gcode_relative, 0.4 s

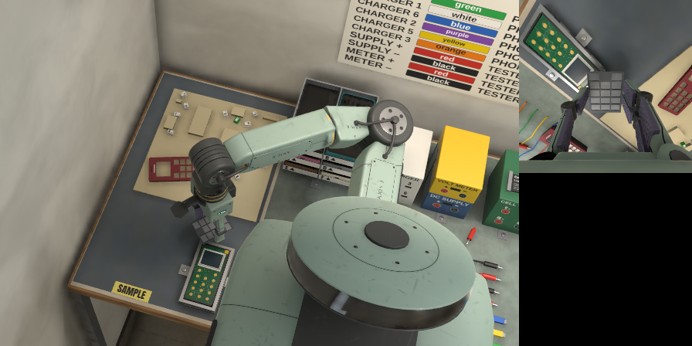R 376 303 72, 0 0 -100, 70 71 0, 55. Base. Camera -330 93 1525, 50 9 -86, 26 -97 5

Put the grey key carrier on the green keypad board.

G91 G1 X-66.2 Y-9.6 Z-3.8 A0.0 B-0.2 C33.9 S50.7
